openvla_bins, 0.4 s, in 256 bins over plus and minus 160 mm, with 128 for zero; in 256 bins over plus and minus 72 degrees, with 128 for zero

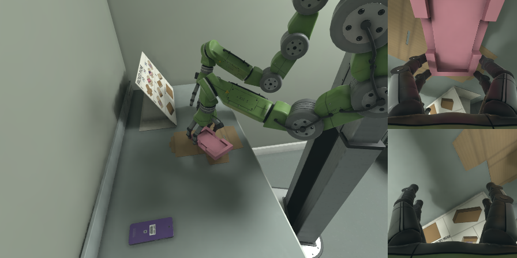R 34 -150 1068, -18 84 51, -40 41 -82, 126, tips 18 -74 147, 18 74 147, -18 74 147, -18 -74 147. L 37 19 888, -9 65 75, -78 42 -46, 92, tips 18 56 147, 18 -52 147, -18 -52 147, -18 55 147. Base. Camera 643, -5 -78 -63

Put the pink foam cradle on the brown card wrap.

128 128 128 128 128 128 255 128 128 128 128 128 128 128 128 128 128 128 128 152 100 178 136 158 155 156 128 128 128 128 128 128 128 128 128 128 128 128 128 128 128
